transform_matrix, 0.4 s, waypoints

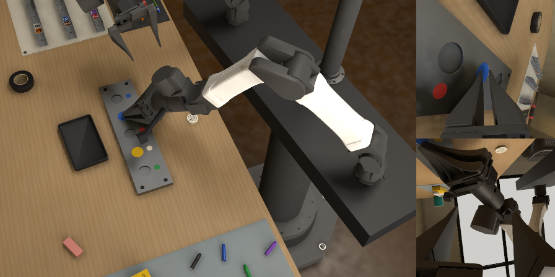R 385 -229 156, -4 88 -47, -98 6 19, 75. L 484 -158 25, 47 -68 -56, 32 -46 83, 9. Camera 771 685 1231, -30 -47 -83, -86 50 3
right matrix: -0.200 -0.979 -0.040 0.385 -0.472 0.061 0.879 -0.229 -0.858 0.195 -0.475 0.156; gripper: 0.075
left matrix: 0.822 0.323 0.470 0.484 0.570 -0.459 -0.682 -0.158 -0.004 0.828 -0.561 0.025; gripper: 0.009

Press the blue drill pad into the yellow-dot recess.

right matrix: -0.200 -0.979 -0.040 0.385 -0.473 0.061 0.879 -0.229 -0.858 0.195 -0.475 0.156
left matrix: 0.823 0.322 0.468 0.462 0.568 -0.457 -0.684 -0.132 -0.006 0.829 -0.559 0.083; gripper: 0.046
